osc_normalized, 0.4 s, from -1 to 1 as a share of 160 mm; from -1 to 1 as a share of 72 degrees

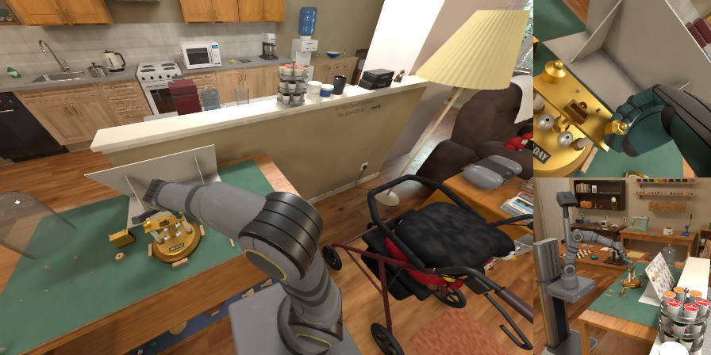R 456 271 165, -2 1 -100, 100 6 -2, 15, tips 13 26 104, 20 53 105, 6 54 105. Base. Camera 17 129 660, 68 -27 -68, -37 -93 0

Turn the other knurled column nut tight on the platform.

[0.000, -0.004, 0.002, -0.002, -0.004, -0.587, 0.99, 0.000, 0.000, 0.000, 0.000, 0.000, 0.000, 0.000, 0.000, 0.000, 0.000, 0.000, 0.000]
